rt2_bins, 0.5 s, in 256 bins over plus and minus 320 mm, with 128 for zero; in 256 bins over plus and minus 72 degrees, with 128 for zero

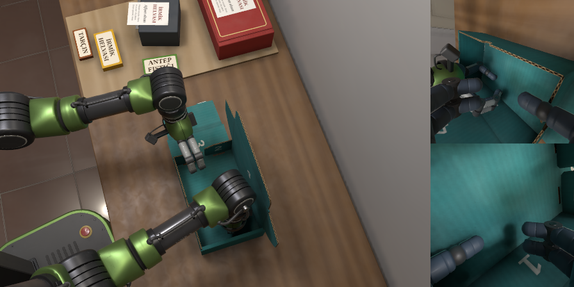R 607 -133 16, 22 43 -88, 40 78 48, 42, tips 0 -29 127, 12 30 130, -12 30 131. L 556 -38 92, -4 -75 -66, 4 66 -75, 39, tips 0 26 127, 12 -30 131, -12 -30 131. Base. Camera 433 -381 1208, 16 31 -94, 89 -46 0

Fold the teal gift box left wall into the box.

0 128 128 128 128 128 128 130 128 128 128 128 128 128 128 128 128 132 141 137 137 128 129 155 128 129 128 128 128 128 128 128 128 128 128 128
